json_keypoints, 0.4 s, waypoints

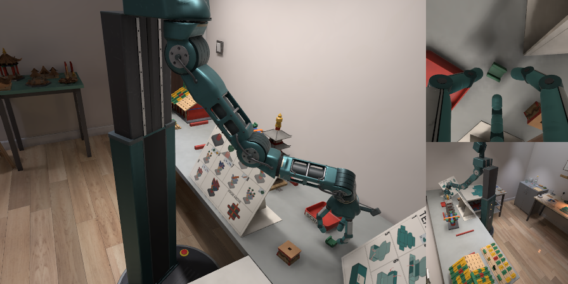R 578 172 57, 0 0 -100, -31 -95 0, 51, tips 0 -34 153, 29 17 153, -29 17 152. Base. Camera 590 -654 729, -47 76 -45, 83 55 5
{"arm": {"points": [577.5, 172.5, 177.3, 588.9, 206.0, 57.3, 566.7, 138.4, 57.4], "thumb": [0.0, -33.9, 152.8], "index": [29.3, 16.9, 153.1], "middle": [-29.4, 17.0, 152.5]}, "base": [0.0, 0.0, 0.000]}

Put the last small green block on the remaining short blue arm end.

{"arm": {"points": [577.6, 172.8, 136.3, 588.8, 206.5, 16.3, 566.5, 138.6, 16.4], "thumb": [0.0, -34.0, 152.8], "index": [28.9, 17.3, 153.1], "middle": [-29.4, 17.1, 152.4]}}
